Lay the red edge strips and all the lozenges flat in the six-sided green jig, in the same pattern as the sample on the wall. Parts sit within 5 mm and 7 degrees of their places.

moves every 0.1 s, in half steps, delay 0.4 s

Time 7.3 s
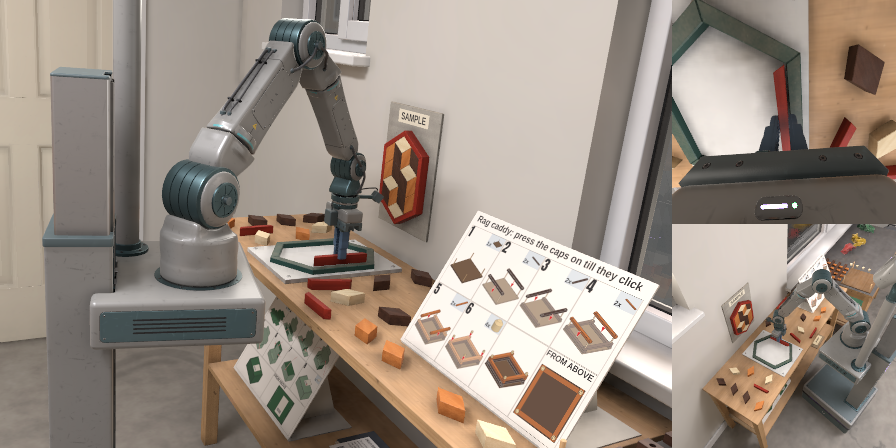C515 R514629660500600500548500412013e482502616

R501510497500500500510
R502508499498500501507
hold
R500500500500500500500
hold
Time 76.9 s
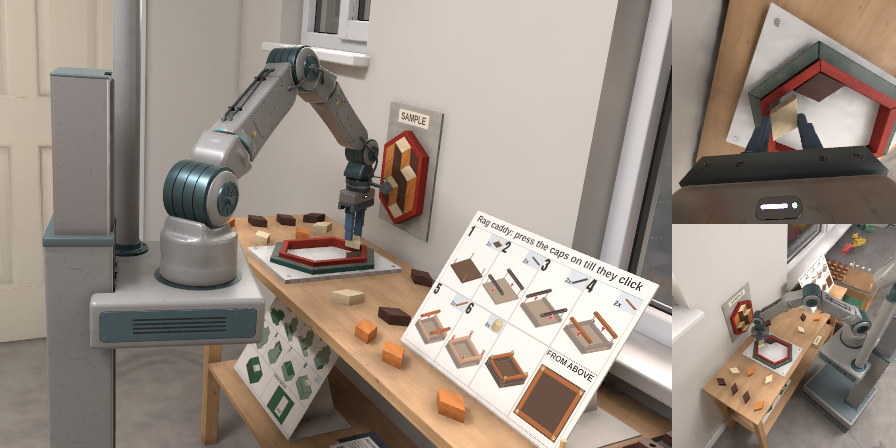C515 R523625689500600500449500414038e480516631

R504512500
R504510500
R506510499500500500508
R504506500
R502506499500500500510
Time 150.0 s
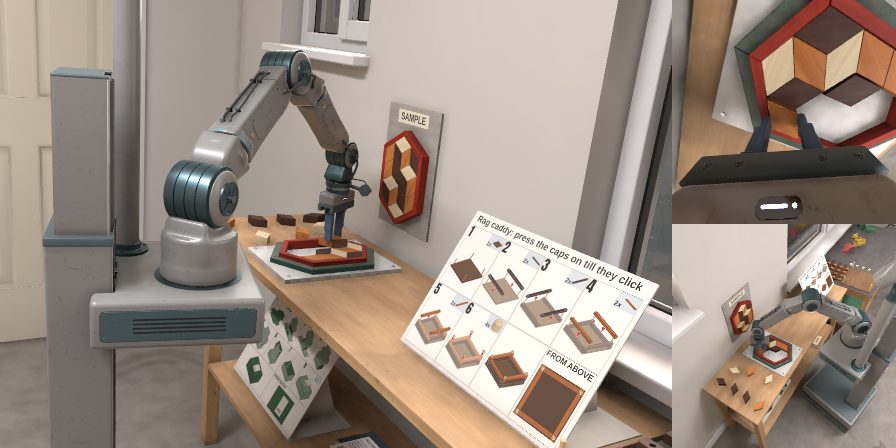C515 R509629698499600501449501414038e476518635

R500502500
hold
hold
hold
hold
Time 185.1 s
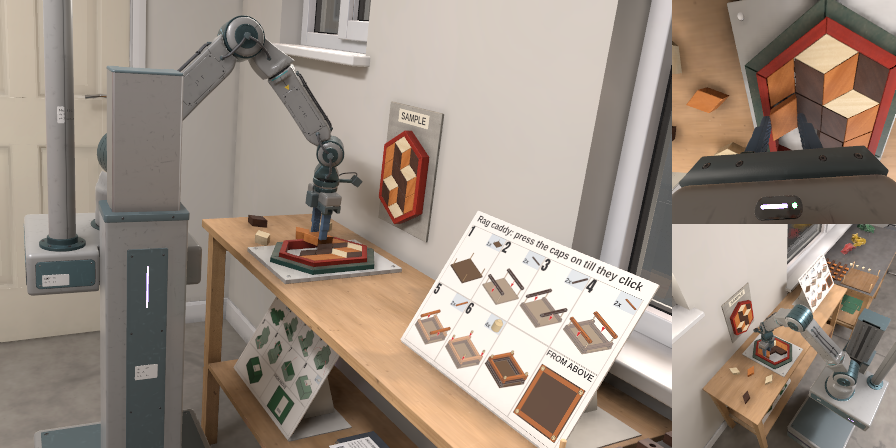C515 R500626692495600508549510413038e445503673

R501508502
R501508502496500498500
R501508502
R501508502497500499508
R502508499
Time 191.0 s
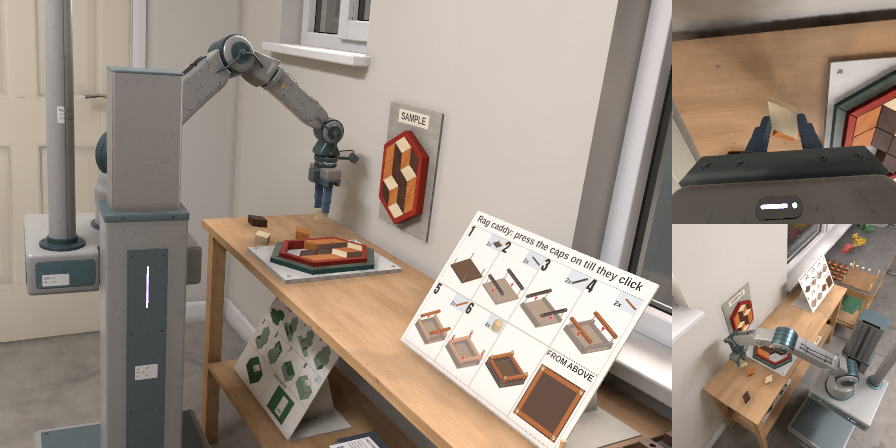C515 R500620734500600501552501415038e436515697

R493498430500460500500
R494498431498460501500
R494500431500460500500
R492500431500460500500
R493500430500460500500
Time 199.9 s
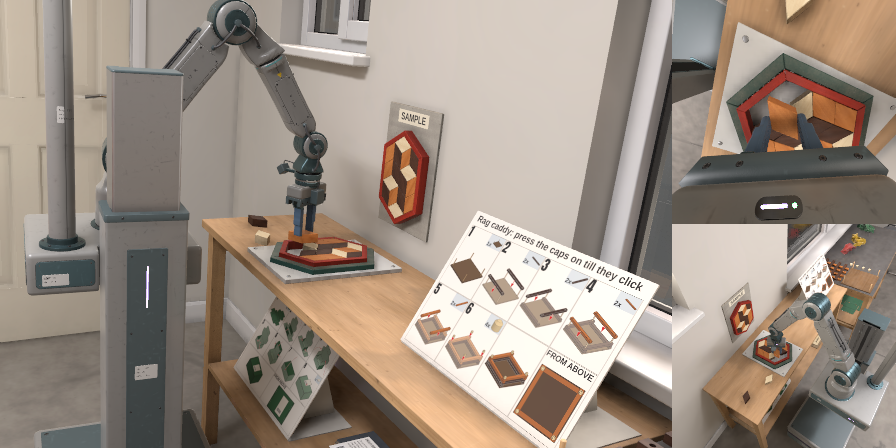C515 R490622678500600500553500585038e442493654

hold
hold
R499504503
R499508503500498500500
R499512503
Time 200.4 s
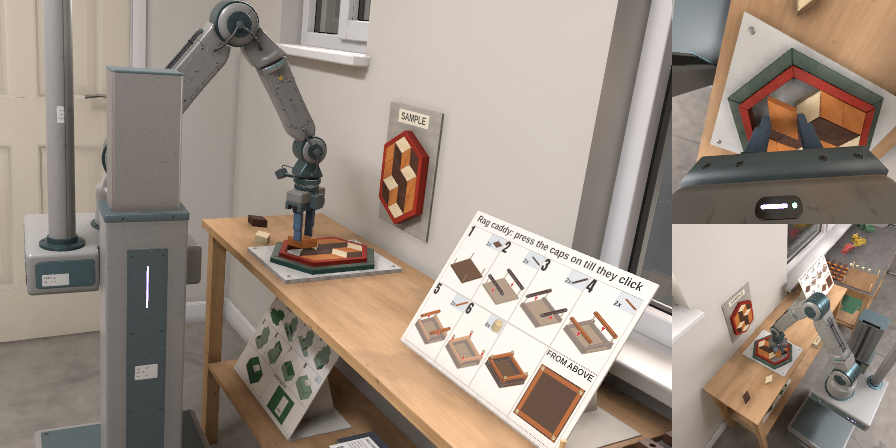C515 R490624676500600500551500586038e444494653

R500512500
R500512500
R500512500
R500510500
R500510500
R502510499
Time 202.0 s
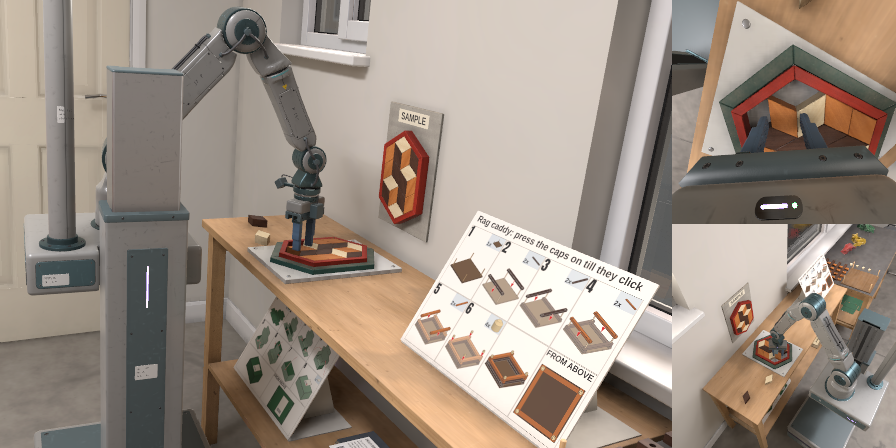C515 R491630676500600500551500586045e448498655

R496478505500500500512
R481470534500496500500
R463474568500490500500
R454482595500484500500
R449494602500482500500
R446500606500482500500
R445500607500480500500
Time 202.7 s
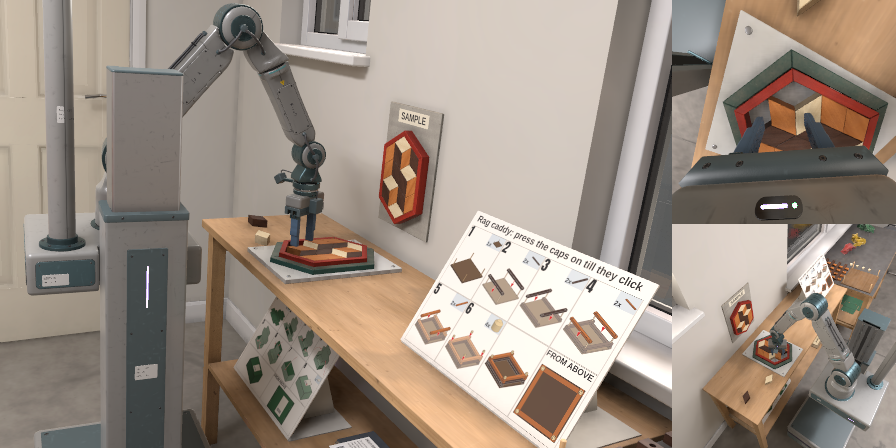C515 R489627679500600500550500587057e445495655

R445500604501480502500
R445500604501482502500
R446500606500482500500
R445500607500480500500
R446500606502480499500
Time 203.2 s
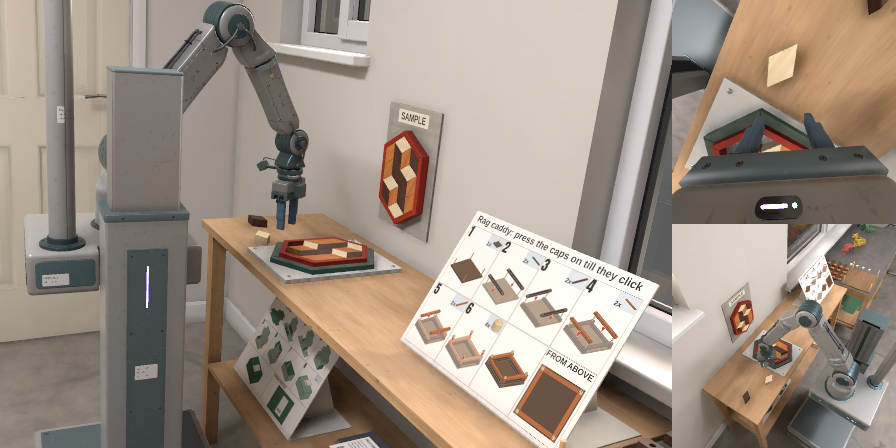C515 R476624705501600500536500593057e438495667

R447500603502482499500
R448506600500482500500
R453514590501484502500
R470528559501488502500
R487538529
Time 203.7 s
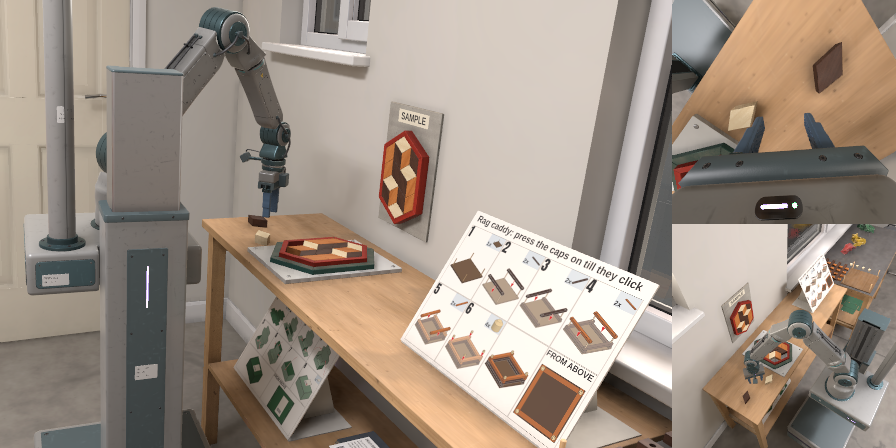C515 R463624729500600499521500598057e434500681

R495528508500498500500
hold
R500500500
hold
hold
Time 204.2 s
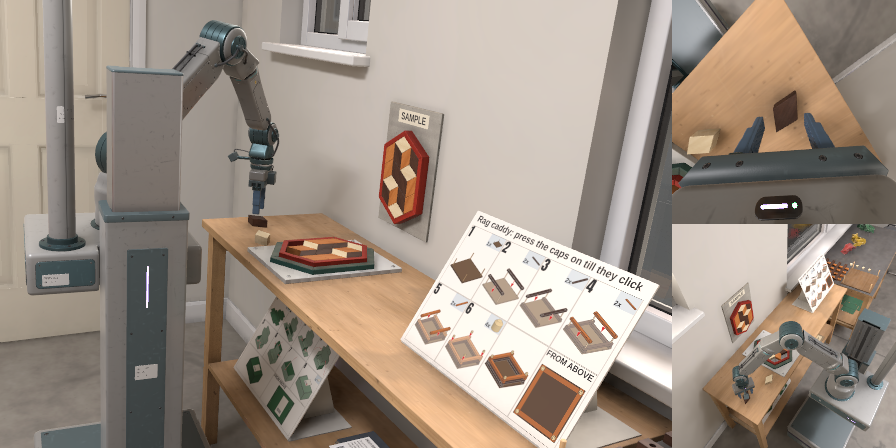C515 R452630750500600500508500600057e432508693

R502502499
R503508501502498499500
R503512501
R500512500
R500510500
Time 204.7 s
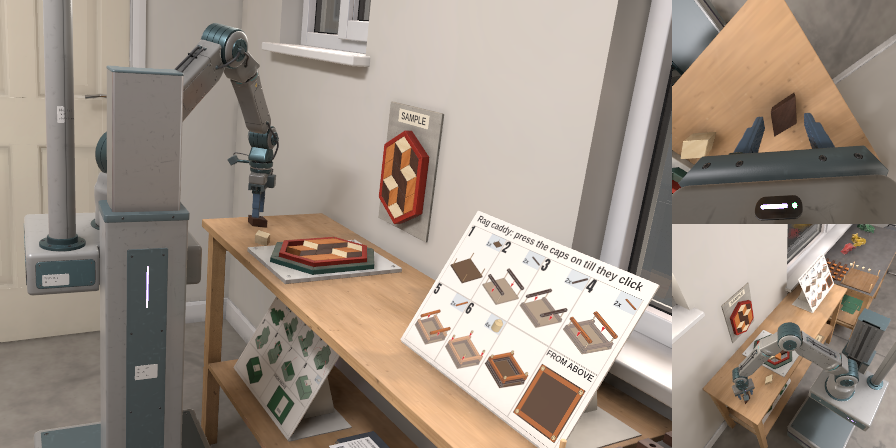C515 R452631750500600500507500600057e432508693

R500510500
hold
hold
R500500500500500500472
hold
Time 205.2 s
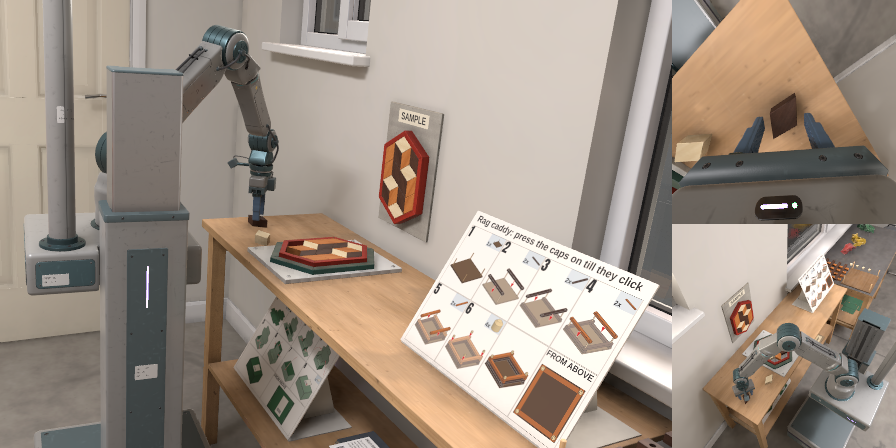C515 R453634751500600500506500600057e433510694

hold
hold
hold
hold
R500468500500504500500
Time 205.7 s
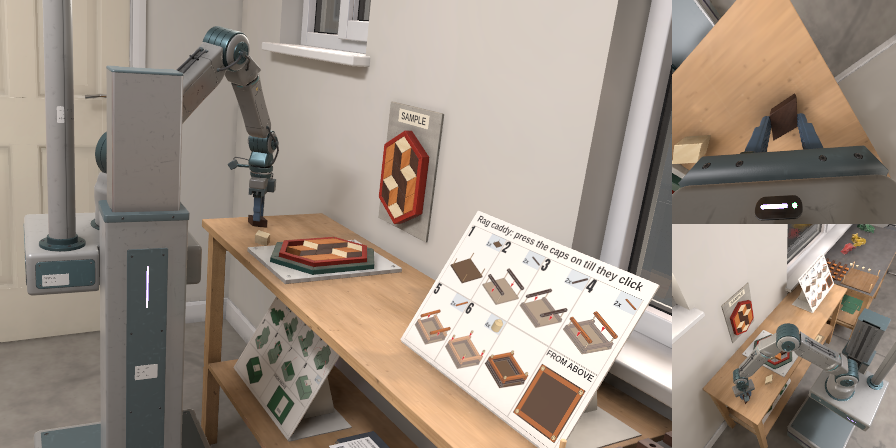C515 R453634751500600500506500600038e433510695

R501438497500508500500
R505426485500520500500e475456469
R513440471498532501500
R522462455498538501500
R530482441500540500500
R533494434499540503500
R533498434498540504500
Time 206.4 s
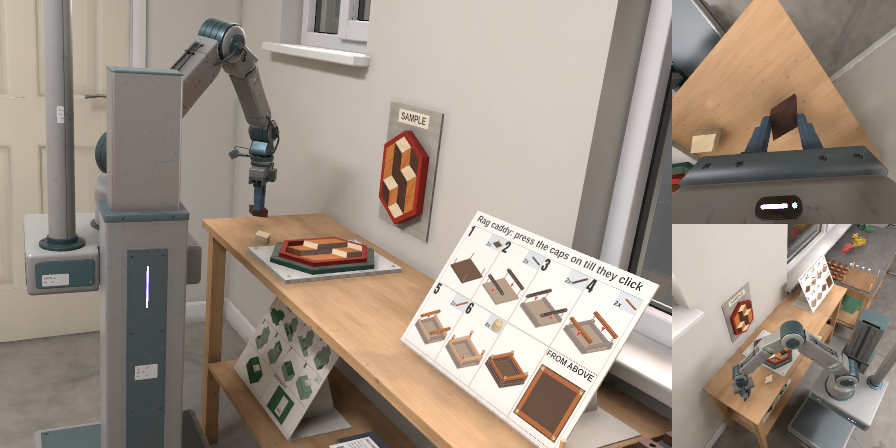C515 R453625749500600501513499599038e430504690

R533500434496538505500
R531500435495538508500
R531500435496538509500
R531500435496540509500
R531500435498540508500
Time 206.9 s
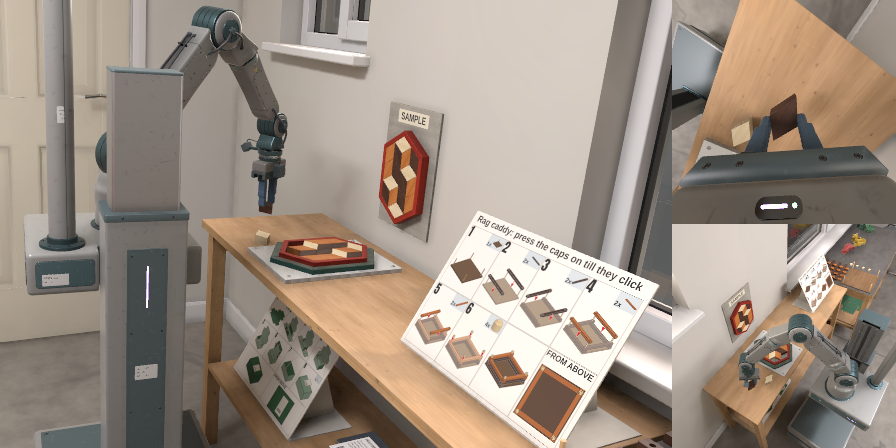C515 R460619735499600500547501588038e429498682

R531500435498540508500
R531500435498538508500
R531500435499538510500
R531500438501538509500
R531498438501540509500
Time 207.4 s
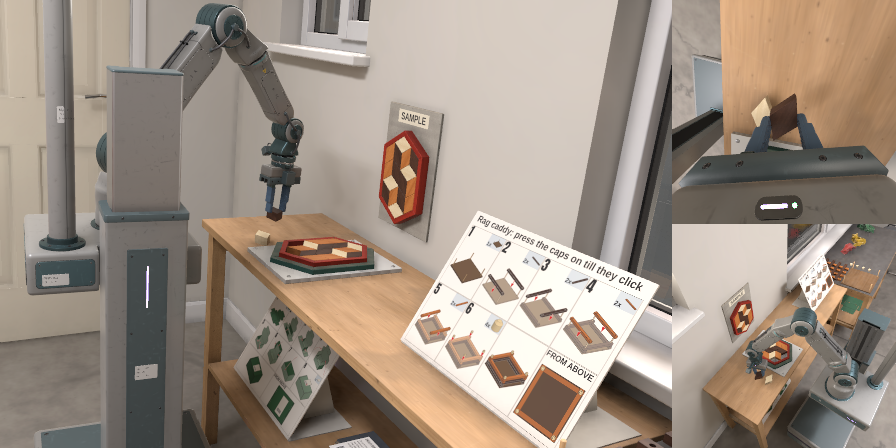C515 R469619718492600499574507567038e433496675

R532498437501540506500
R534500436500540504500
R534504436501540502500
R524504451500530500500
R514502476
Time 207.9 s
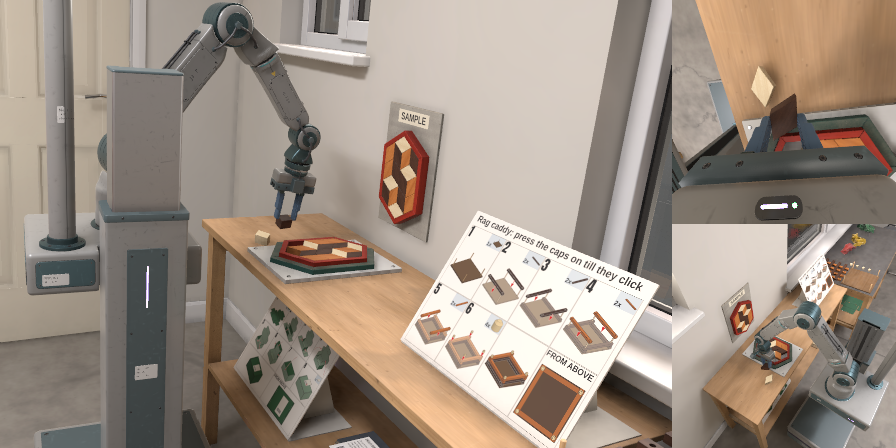C515 R477619702484599503592514537038e438495667

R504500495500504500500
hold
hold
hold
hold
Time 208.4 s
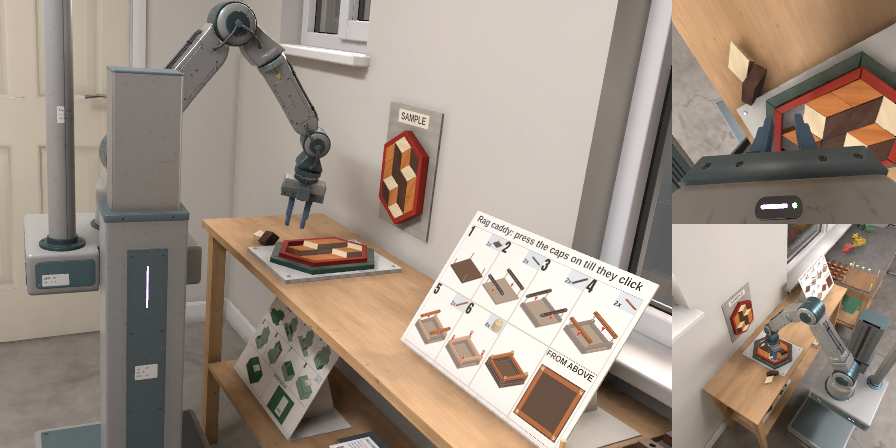C515 R483620689484598508598515511029e441495661

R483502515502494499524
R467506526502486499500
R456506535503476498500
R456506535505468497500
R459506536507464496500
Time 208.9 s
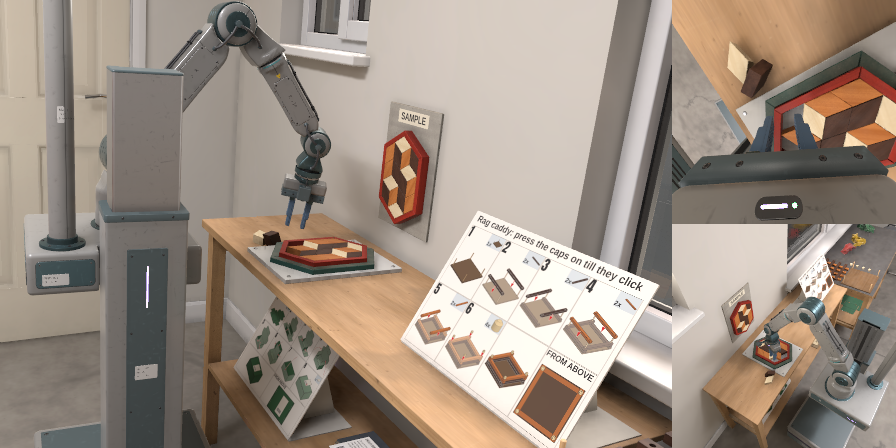C515 R484620689484598508598515510029e441495661

R459508536505464497500
R460508535503466494500
R463508531500468488500
R463506531497470483500
R465508528494470482500
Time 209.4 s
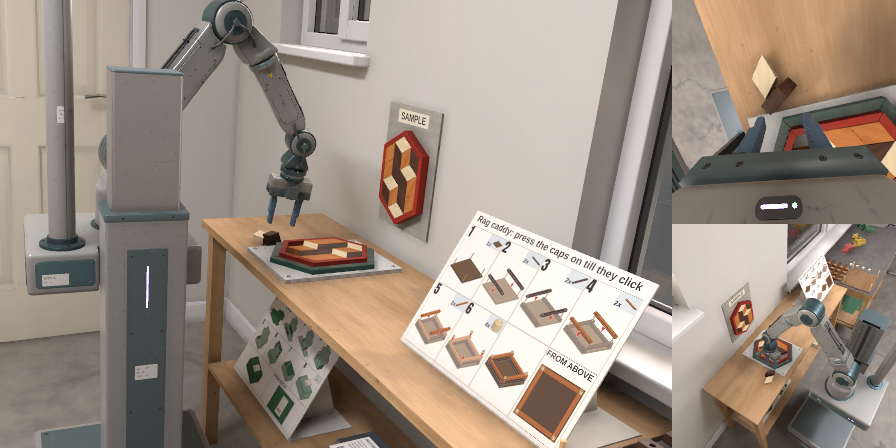C515 R474621697484598508594513532053e438494663

R468512528494470482500
R472518523493470483500
R481528516496476489500
R491536508498484497500
R498526501
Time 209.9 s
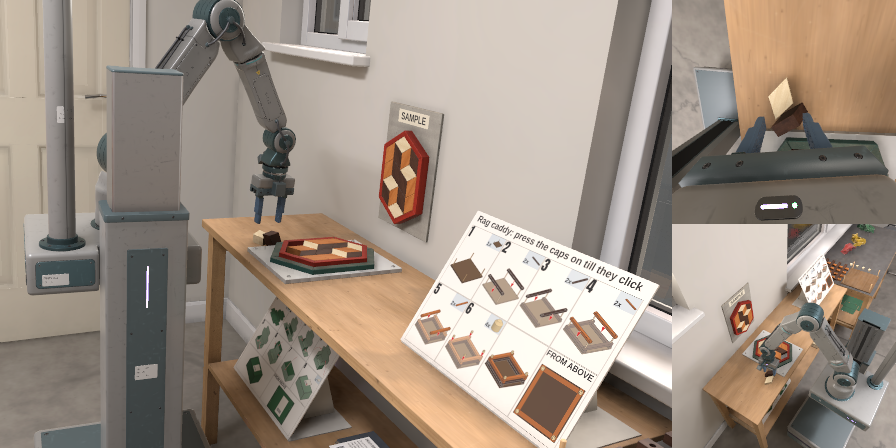C515 R463624706494600503580503560053e432493669

hold
hold
hold
R500502500
R500504500
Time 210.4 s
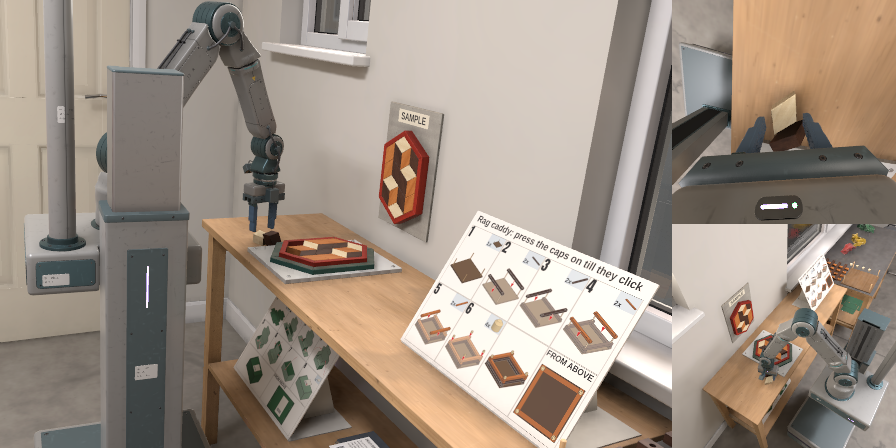C515 R460630709500600500570500571053e431495676

R500508500
R501510502
R501510502
R498508501
R500508500
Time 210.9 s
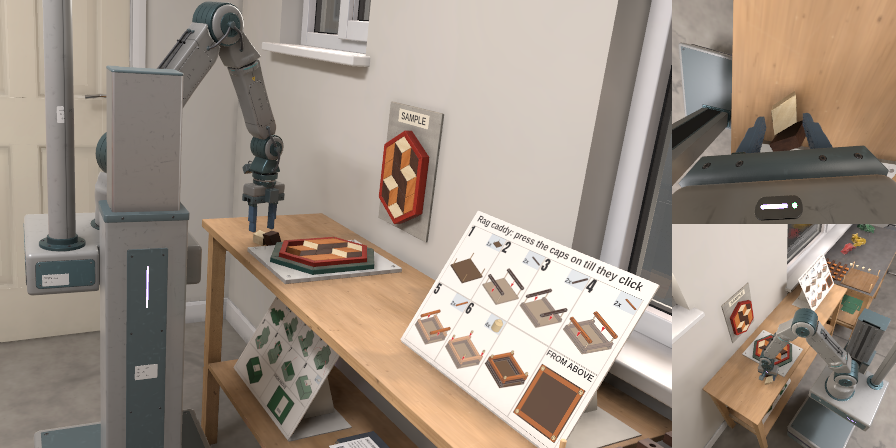C515 R460631709500600500570500571053e431495677

R500510500
R500510500
hold
hold
R500500500502500499476
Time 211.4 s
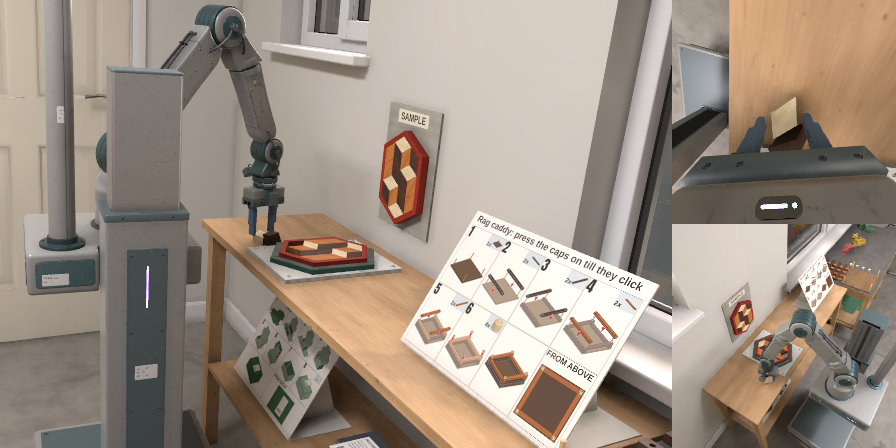C515 R460633709500600500570500571053e432497678

hold
R500500500500500500500
hold
hold
hold
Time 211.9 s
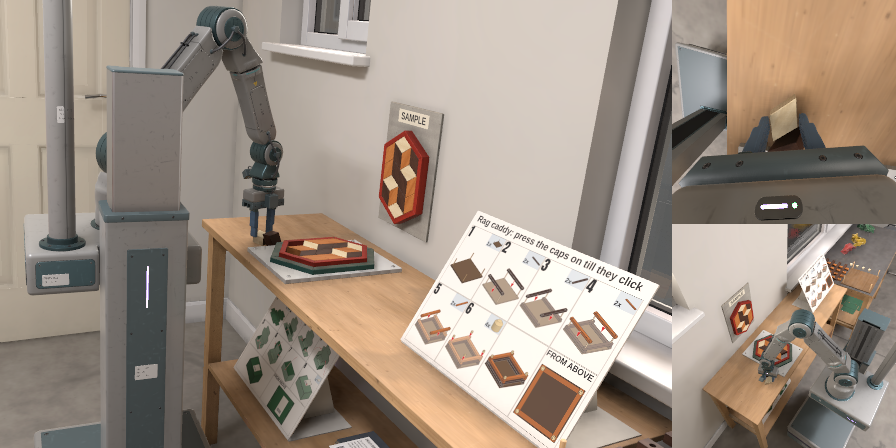C515 R460634709500600500570500571042e433498679

R494480501
R490460503
R489440504
R496436500
R510448485500496500500
R525466464498492501500
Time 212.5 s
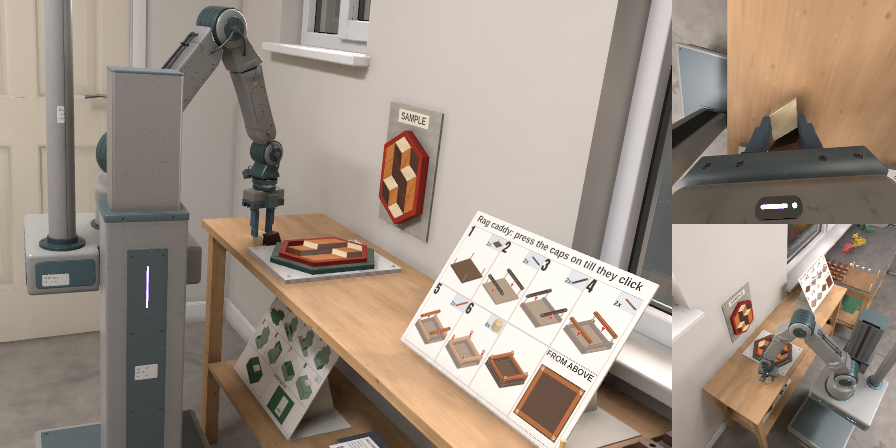C515 R460633709500600500570500571038e432497678

R541484439497490506500
R551494421497488511500
R557500411495486515500
R556500409493486516500
R557500411493486516500
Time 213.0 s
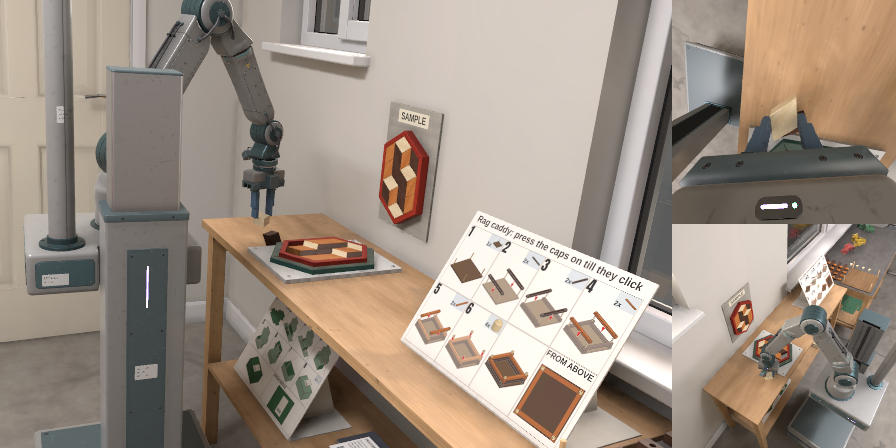C515 R460621708500600500569499572038e426490669

R557500411494486513500
R554502415496486509500
R549508425498488504500
R536518446498490501500
R521524469
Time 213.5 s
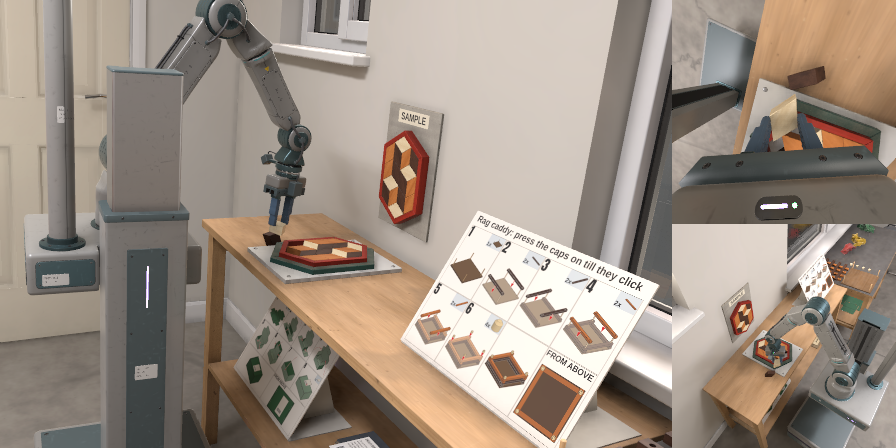C515 R474619685488599495559511580038e437491659

R509518488
hold
hold
hold
R500502500
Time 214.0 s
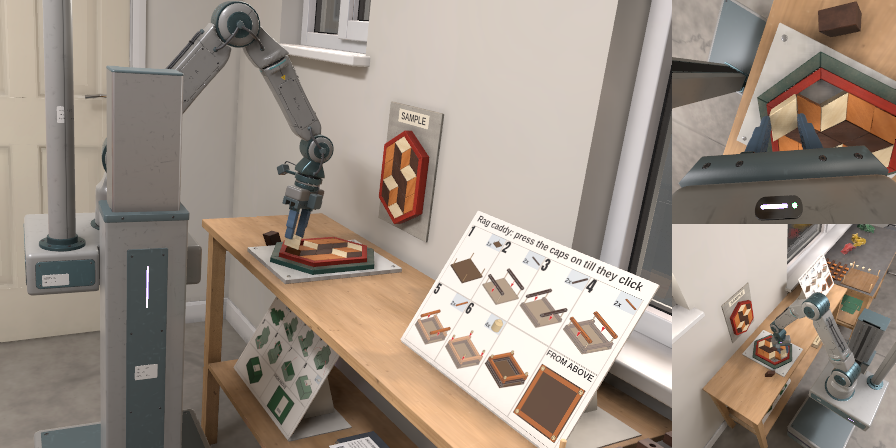C515 R485622668484598491550516585038e445495653

R498504501
R498508501
R500510500
R501508502
R504504502
R504502502501500497500
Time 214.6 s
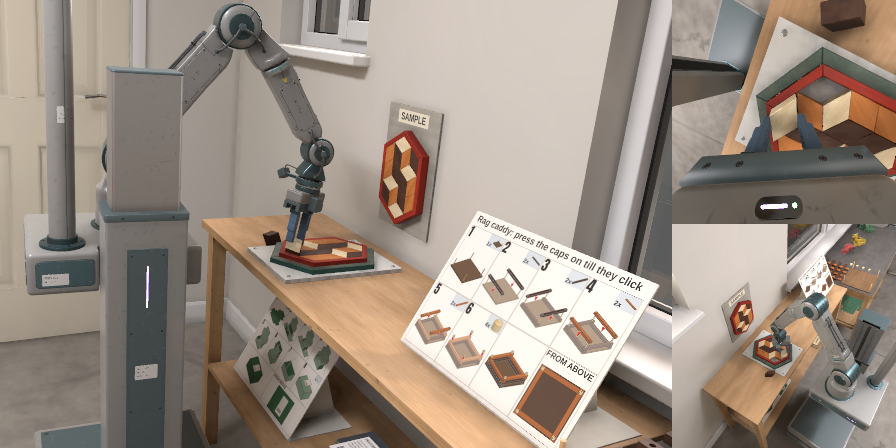C515 R486624668484598491550516585038e446496653

R500502500503500494500
R499504498505500492500
R497504499507500491500
R499504498506500490500
R497506499506500490500
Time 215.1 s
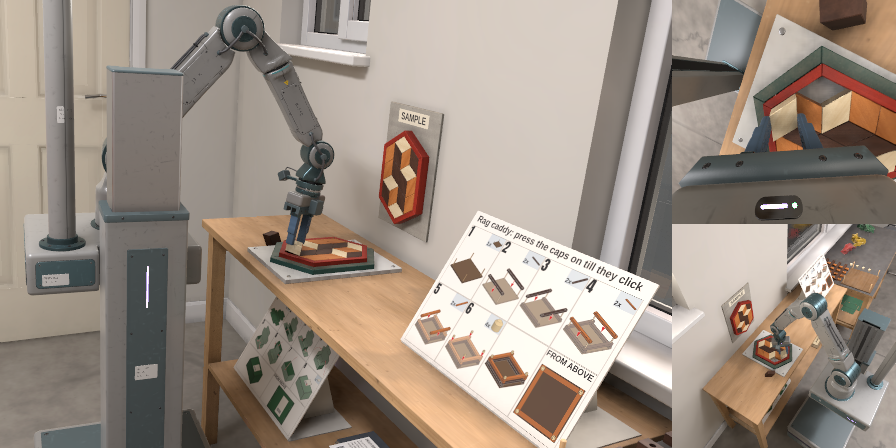C515 R486625668484598491550516585038e447497654

R497506499506500490500
R500508500506500490500
R500508500504500491500
R500508500
R500508500502500496500
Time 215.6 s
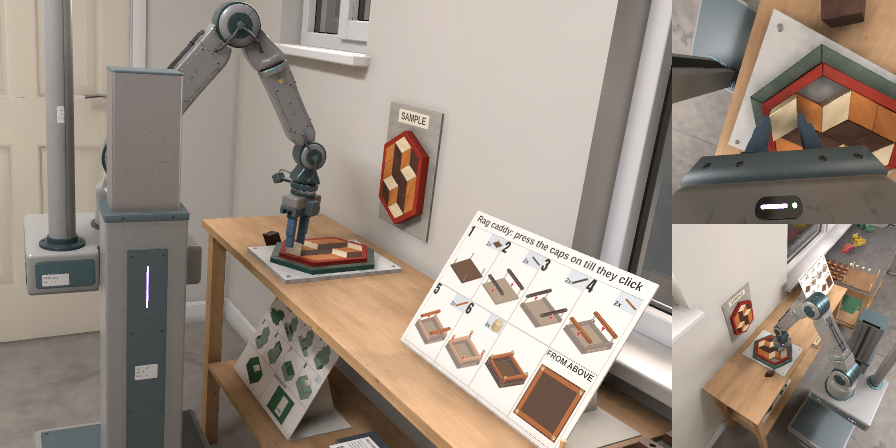C515 R486627668493600496551507586038e445495652

R497508499502500496500
R497508499502500496508
R500506500
R500504500500500500510
R500502500500500500507
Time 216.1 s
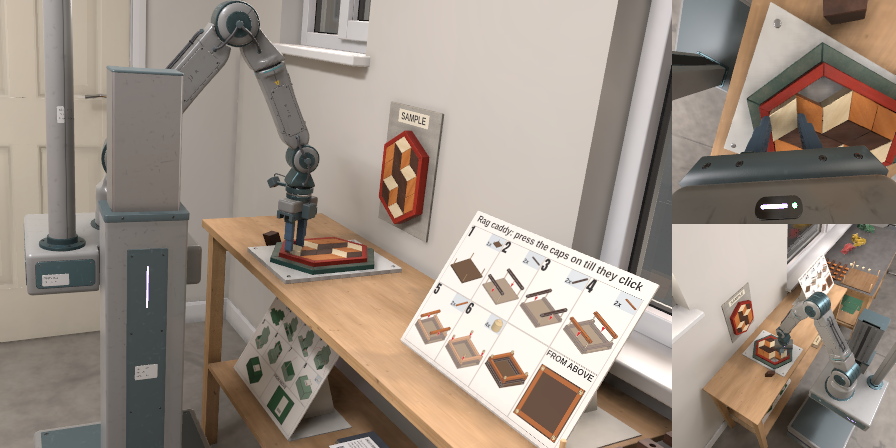C515 R486629668499600499552501586038e445494652

hold
hold
hold
hold
R500488500
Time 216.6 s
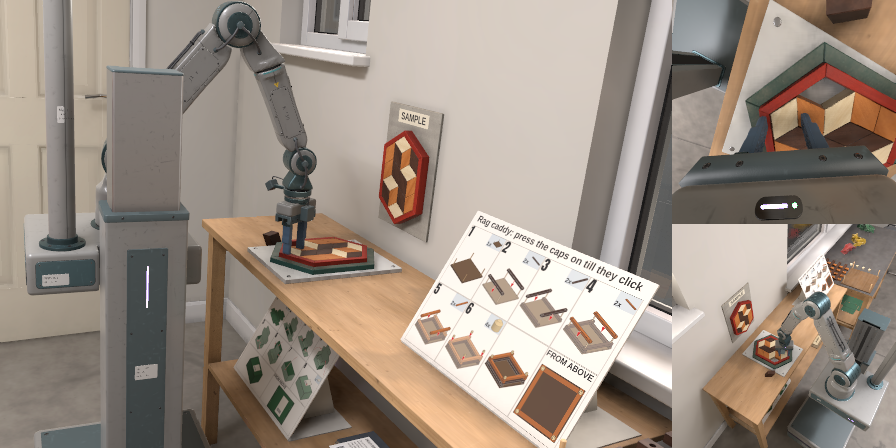C515 R485630668500600500551500586048e445495651

R499476503500502500507
R492472514500510500500
R486478527500520500500
R483488533499530503500
R483494531499536503500
R485500530500538500500
R485500530500538500500
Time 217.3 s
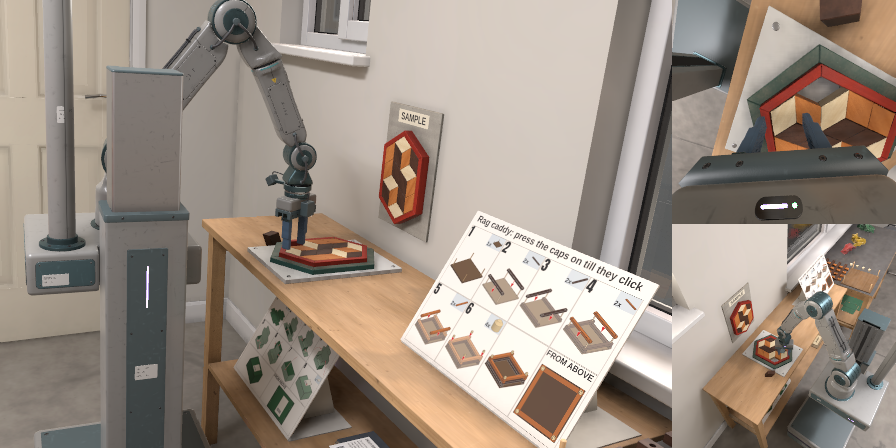C515 R485626669501600500554499584052e442493651

R485500530500538500500
R485500530500538500500
R485500530500538500500
R484500528500538500500
R484500528500538500500
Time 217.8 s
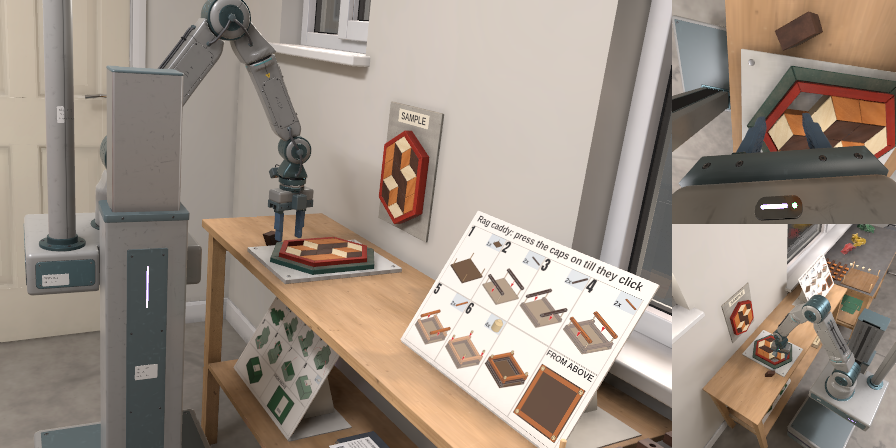C515 R481625677500600500577500564052e438492658

R485500530500538500500
R485500530501538502500
R485500530501538502500
R484500528500538500500
R485500530500538500500
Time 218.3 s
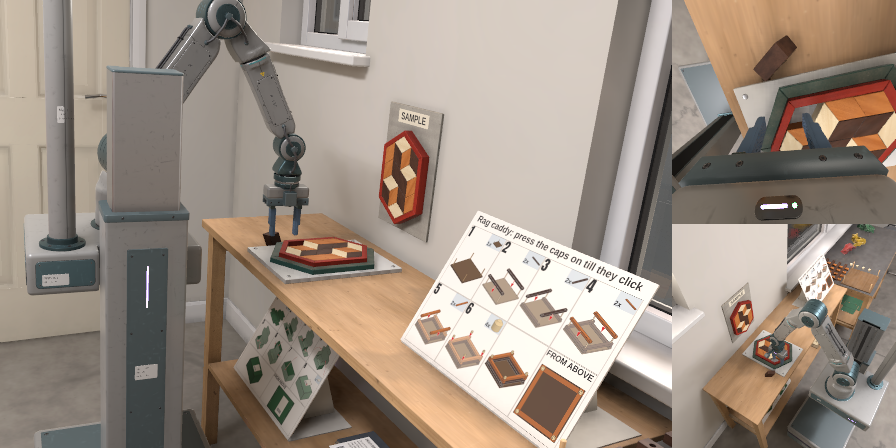C515 R477625684500600500593499538052e434492665

R485500530500538500500
R485500530500538500500
R484500528500538500500
R485500530501538502500
R485500530501536502500
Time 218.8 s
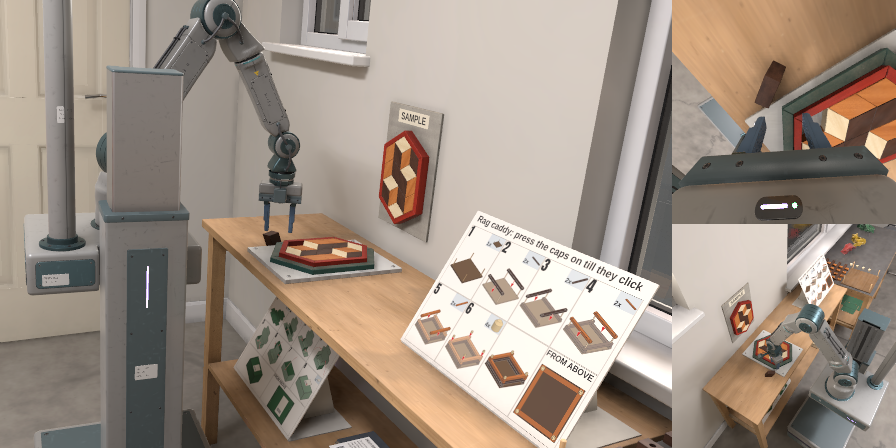C515 R473625691500600500600500504052e430492671

R485502530498536501500
R486508527498528501500
R486514524500518500500
R492510514500510500500
R497504506500504500500
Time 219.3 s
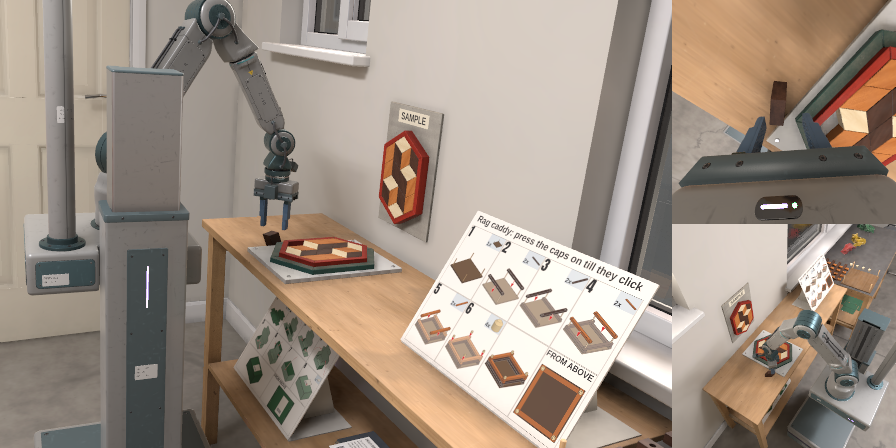C515 R469625700500600501594500467052e425493677

hold
R500500500
hold
hold
hold
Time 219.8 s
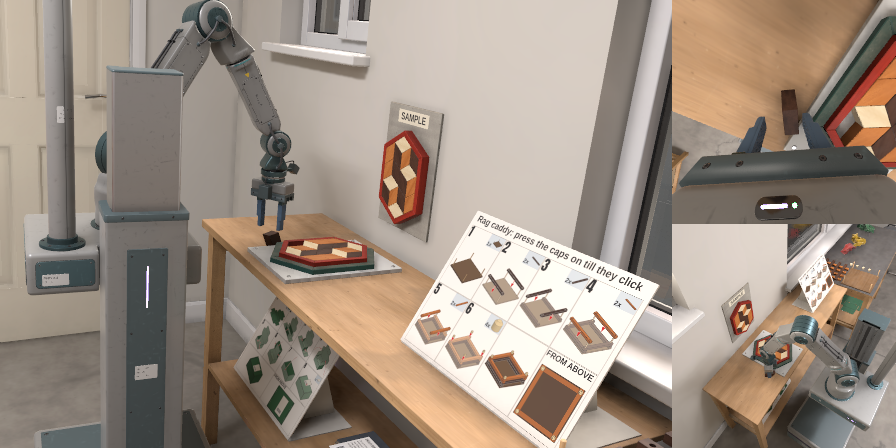C515 R466627705500600500588500452052e423495682

R499498498
hold
hold
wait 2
R500506500
R499510503
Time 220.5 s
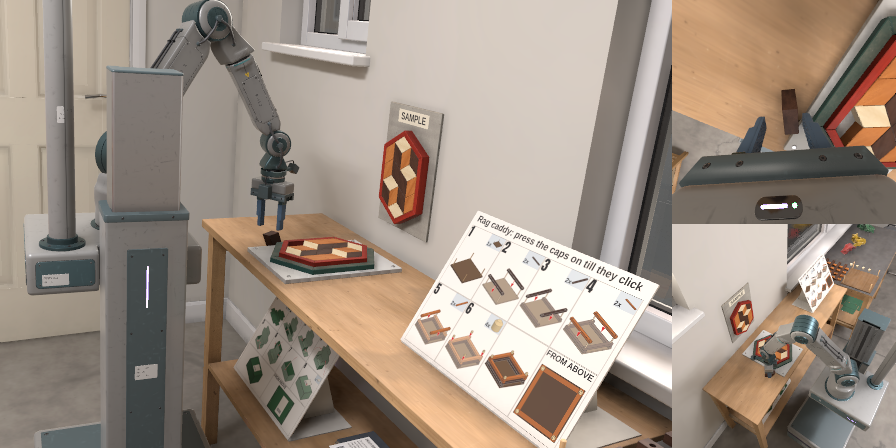C515 R466627704500600500588500453052e423495682

R501512502
R501512502
R500512500
R500512500
R499510498
R498508501
R495504503
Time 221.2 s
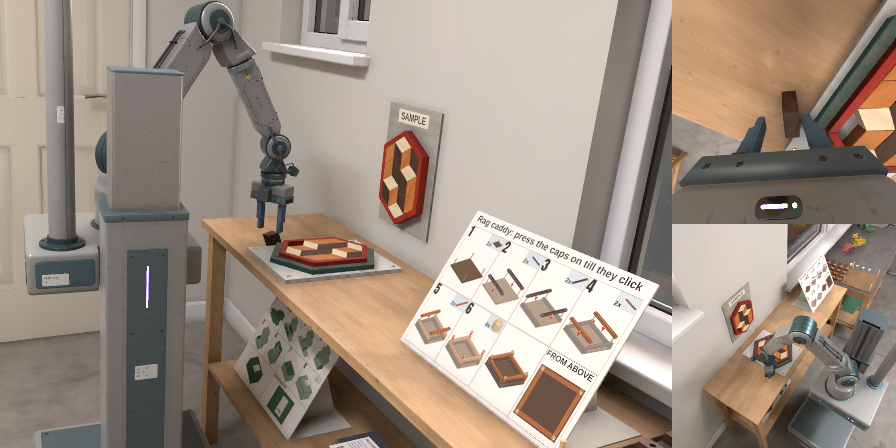C515 R466629705500600500588500453052e425496683

R493500504
R491494505
R491492505
R491492505
R490494503
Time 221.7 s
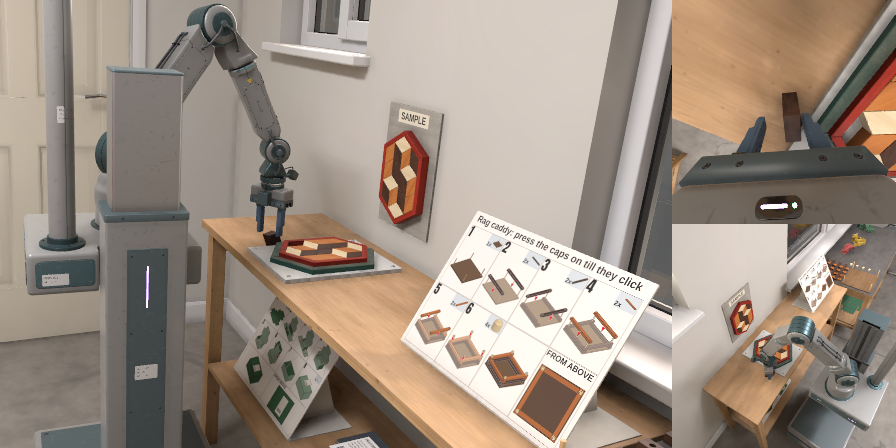C515 R466631705500600500588500453052e426497684

R489496504
R489496504
R490496506
R490498506
R490498506
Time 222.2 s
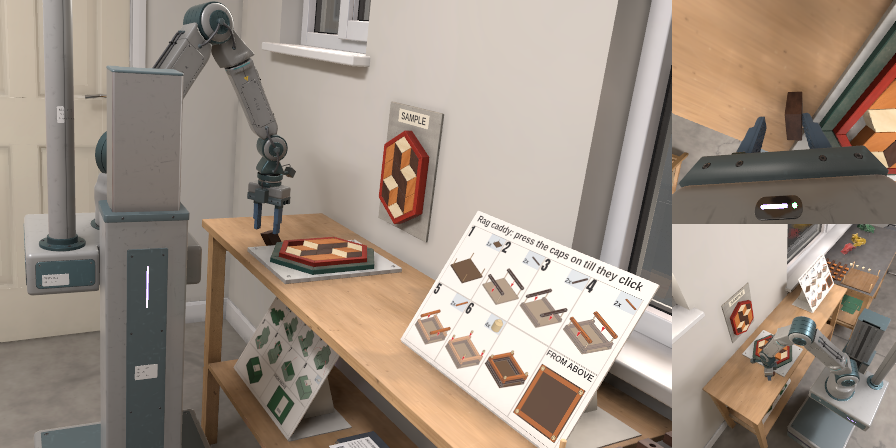C515 R464630706500600500588500453052e423496684

R490500506
R493500504
hold
hold
R505506497500498500500
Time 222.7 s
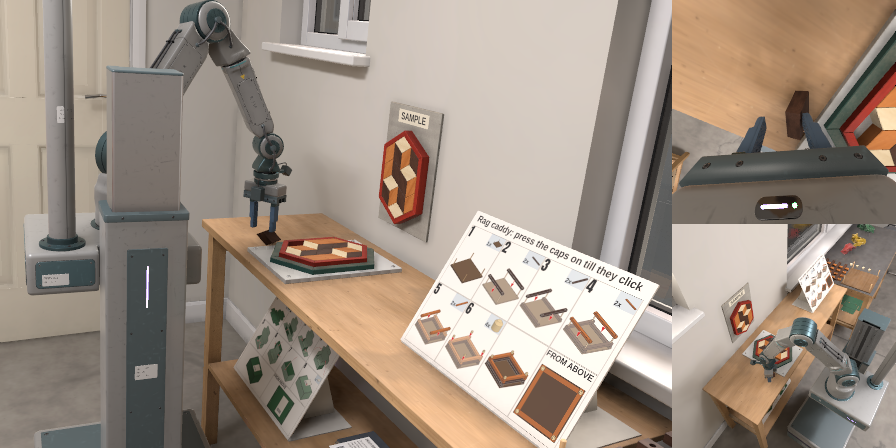C515 R461629708500600500588500453052e421496684

R509512495
R509514495
R503512498
R499512498
R499512498
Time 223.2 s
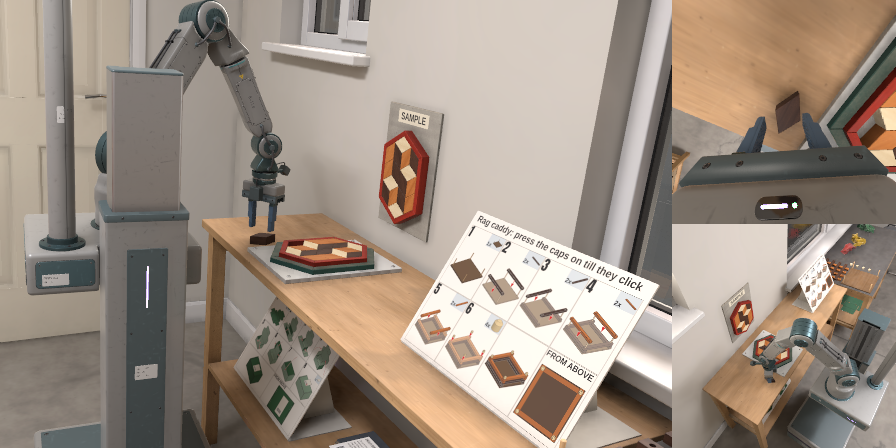C515 R460629708500600500588500453052e421496685

R502510499
R502508499
R500506500
hold
hold
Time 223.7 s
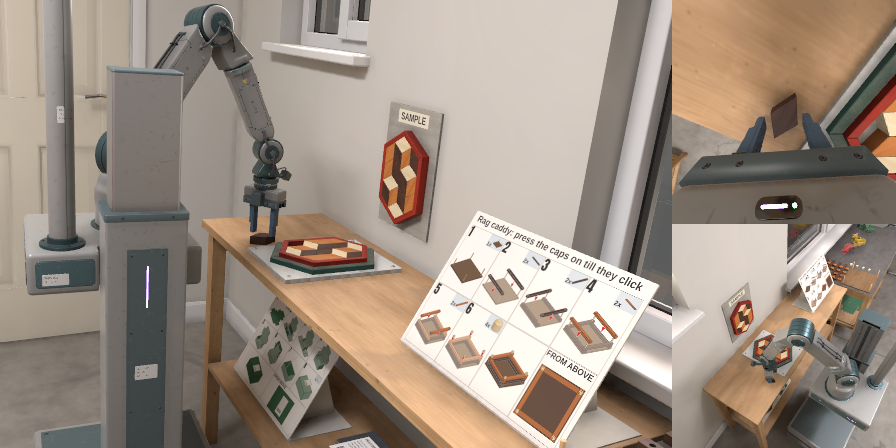C515 R461633707500600500589500454052e424498686

R500500500500498500477
hold
hold
hold
hold
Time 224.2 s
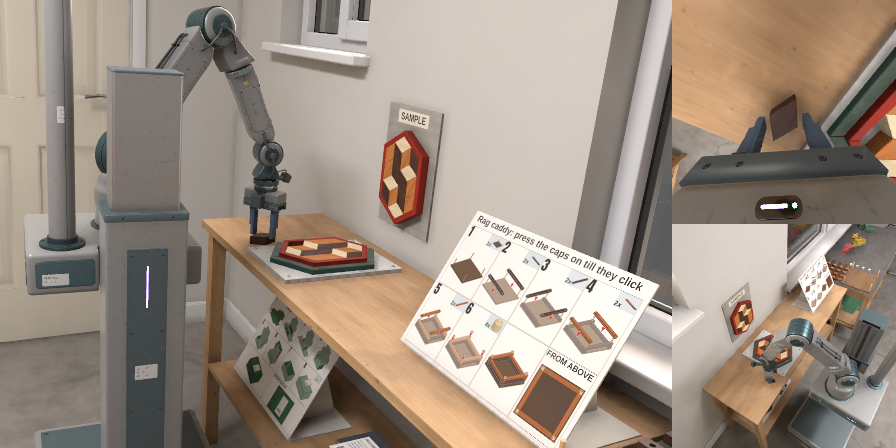C515 R461634707500600500589500453052e425499686

hold
R500472500
R501442497500498500500e465468476
R514426485503488501500e472460456
R532434472505476504500e495466445
R551458456509470507500
R558480449512470509500
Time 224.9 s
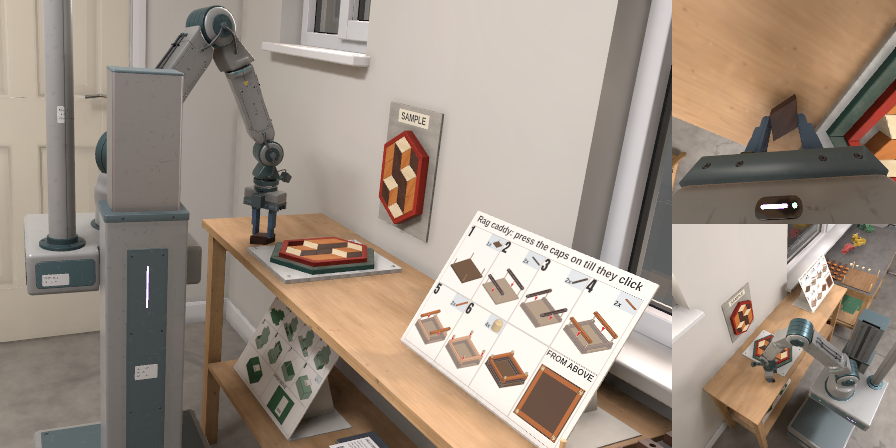C515 R462633707500600500589500454038e424498685

R561496446514470512500
R563500445513470513500
R560502444509470511500
R556506446507474508500
R541516460502480503500
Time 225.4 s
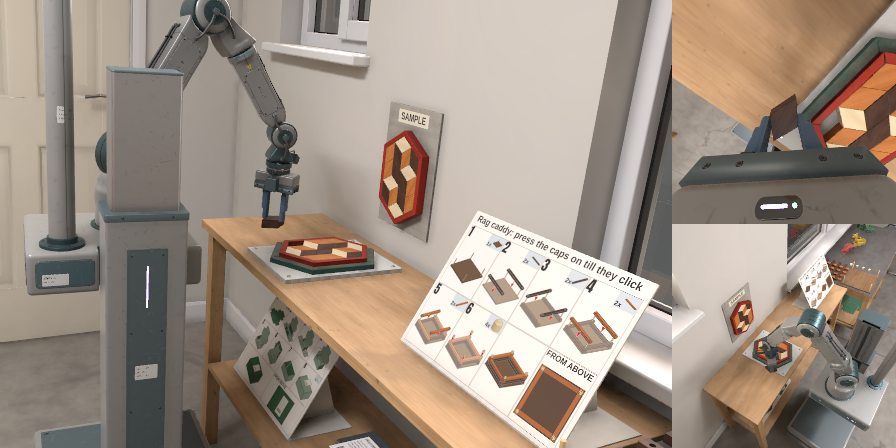C515 R470619699495600505596506472038e425491672

R525526476500488500500
R511520491
hold
hold
hold
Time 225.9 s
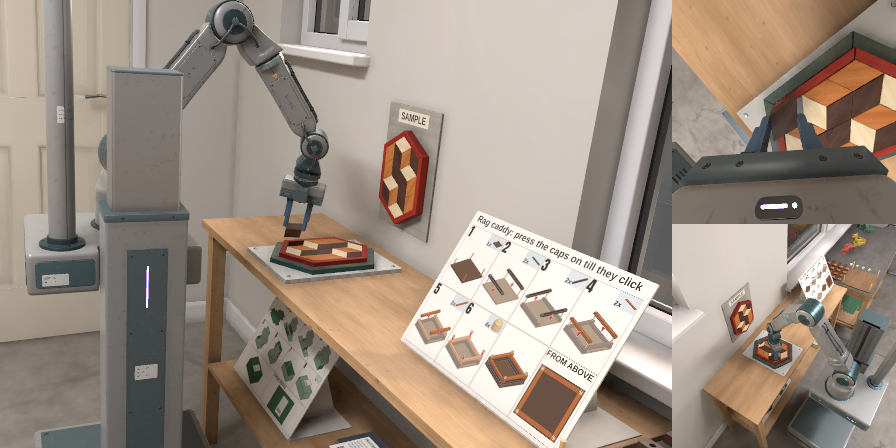C515 R484620687485598510599516495038e440495664

hold
R497502499
R498506501
R498508501
R500510500
R502506499
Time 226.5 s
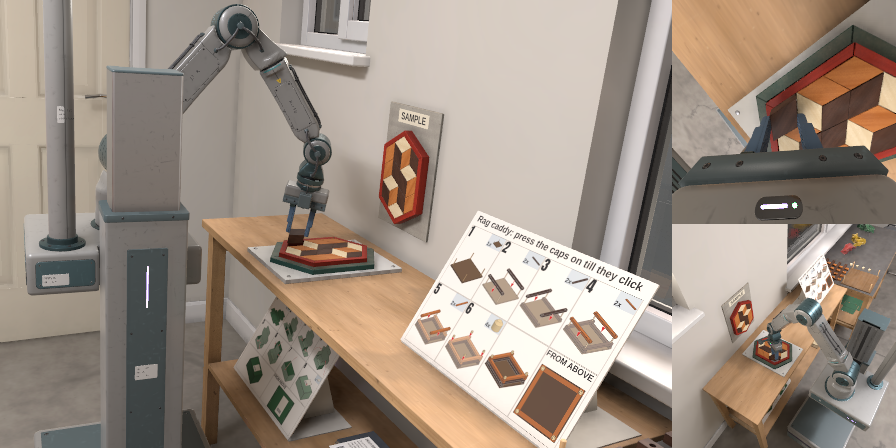C515 R486623685485598509599516499038e443497664

R503502498
R502502499498500497500
R500504500496500493500
R498504501495500491500
R498504501495500491500
